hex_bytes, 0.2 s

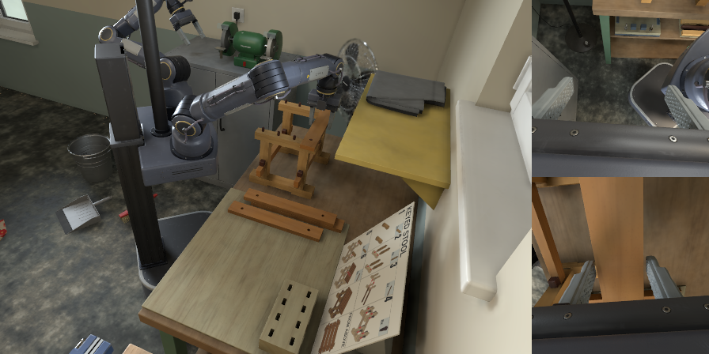R 242 679 1187, 0 100 -1, 93 0 -37, 60. L -291 553 1674, 55 79 -26, -43 0 -90, 110. Base. Camera 928, 3 62 78, 100 -5 0

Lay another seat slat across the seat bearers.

8008037A480080080075580080080080080080000A800800800
